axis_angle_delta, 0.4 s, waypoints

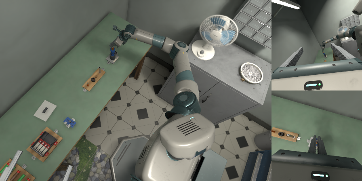R 711 -537 977, 50 6 -86, 12 -99 0, 7. L 382 261 1531, 30 -95 -7, -91 -26 -32, 128. Base. Camera 218 177 2094, 11 -40 -91, -84 -53 13

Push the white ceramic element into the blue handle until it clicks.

right position: -0.1 0.2 -0.2; rotation: 0.02 0.51 0.86 0.6; gripper: 0.0
left position: 0.1 -0.1 0.0; rotation: 0.99 -0.11 0.04 0.1
base: 0.0 0.0 0.0
